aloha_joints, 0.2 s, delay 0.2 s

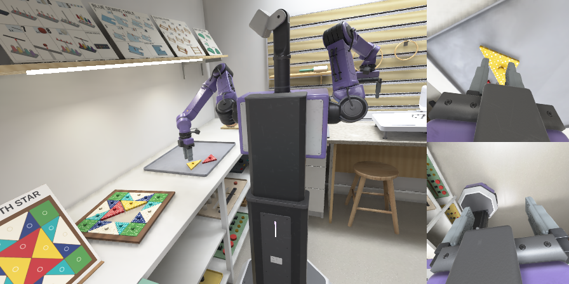R joints 162 -13 -27 98 45 -86 -5, 475 -346 322, 0 0 -100, 0 -100 0, 94. L joints 127 14 -71 134 92 -53 25, 132 535 67, -1 0 -100, 54 84 0, 32. Torso joints 709. Base. Camera -934 -142 564, 86 41 -32, 40 -91 -11
[2.218, 0.247, -1.245, 2.334, 1.603, -0.932, 0.435, 0.34, 2.824, -0.228, -0.470, 1.706, 0.791, -1.497, -0.079, 1.00, 0.709, 0.000, 0.000, 0.000]

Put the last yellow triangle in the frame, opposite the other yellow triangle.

[2.206, 0.198, -1.169, 2.316, 1.613, -0.916, 0.537, 0.34, 2.824, -0.227, -0.470, 1.706, 0.791, -1.497, -0.080, 1.00, 0.709, 0.000, 0.000, 0.000]
